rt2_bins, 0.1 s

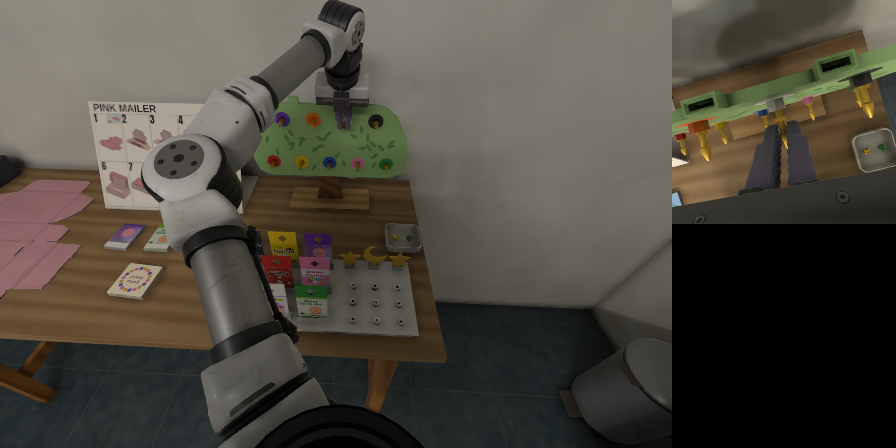R 920 2 1032, 37 -3 -93, -9 -100 0, 8. Base. Camera 252 2 1342, 72 2 -69, 3 -100 0

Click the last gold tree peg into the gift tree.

0 130 128 128 128 128 128 255 128 128 128
